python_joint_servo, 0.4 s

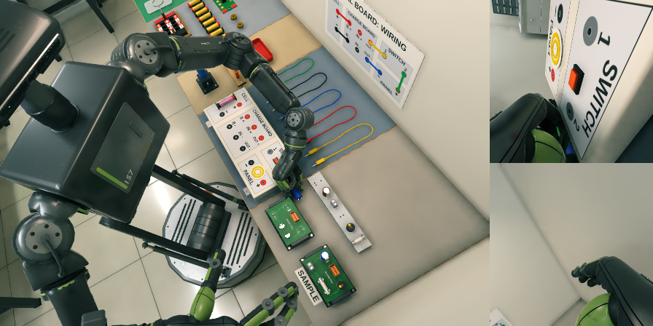R joints 46 44 -1 123 -105 74 -104, 465 -174 1278, 20 90 -39, 98 -16 13, 96, tips 15 -12 123, 21 106 124, 4 106 125, -13 107 122, -28 104 102. L joints 34 46 -56 94 102 -57 -132, 430 112 817, 50 -46 -73, 72 69 6, 7, tips 15 -32 124, 16 -63 126, 7 -44 70, -10 -40 61, -21 -39 56. Torso joints 460. Camera 558 -192 1749, -30 34 -89, 94 29 -20
right.servo_j([0.798, 0.776, -0.012, 2.153, -1.838, 1.291, -1.819])
right.gripper.move(0.096)
right.move_thumb(0.015, -0.012, 0.123)
right.move_index(0.021, 0.106, 0.124)
right.move_middle(0.004, 0.106, 0.125)
right.move_ring(-0.013, 0.107, 0.122)
right.move_little(-0.028, 0.104, 0.102)
left.servo_j([0.590, 0.797, -0.974, 1.637, 1.783, -0.987, -2.312])
left.gripper.move(0.007)
left.move_thumb(0.015, -0.032, 0.124)
left.move_index(0.016, -0.063, 0.126)
left.move_middle(0.007, -0.044, 0.070)
left.move_ring(-0.010, -0.040, 0.061)
left.move_little(-0.021, -0.039, 0.056)
torso.move(0.460)

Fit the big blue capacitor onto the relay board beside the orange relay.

left.servo_j([0.594, 0.807, -0.969, 1.655, 1.786, -0.991, -2.295])
left.gripper.move(0.000)
left.move_thumb(0.017, -0.048, 0.119)
left.move_index(0.018, -0.046, 0.120)
left.move_middle(0.007, -0.044, 0.065)
left.move_ring(-0.010, -0.040, 0.058)
left.move_little(-0.021, -0.040, 0.053)
